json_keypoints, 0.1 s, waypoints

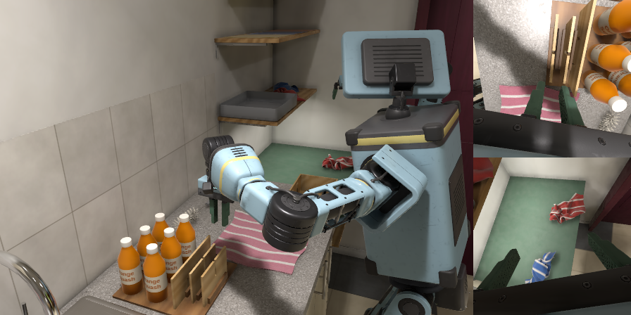R 407 -550 1284, 35 -50 -79, -82 -58 0, 110. L 371 466 1122, 0 4 -100, 99 11 0, 24. Base. Camera -213 1161 1659, 56 -75 -36, -81 -59 -2
{"right": {"points": [365.0, -490.5, 1379.0, 460.4, -512.9, 1284.1, 354.3, -588.1, 1284.2]}, "left": {"points": [372.0, 460.6, 1242.0, 393.4, 468.0, 1122.1, 349.6, 463.2, 1122.1]}, "base": [0.0, 0.0, 0.000]}

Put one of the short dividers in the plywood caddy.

{"right": {"points": [364.5, -490.3, 1379.3, 460.1, -512.4, 1284.5, 354.2, -587.9, 1284.5]}, "left": {"points": [368.2, 474.8, 1224.8, 390.0, 480.7, 1104.9, 346.5, 473.8, 1104.7]}, "base": [-0.1, -0.4, 0.001]}
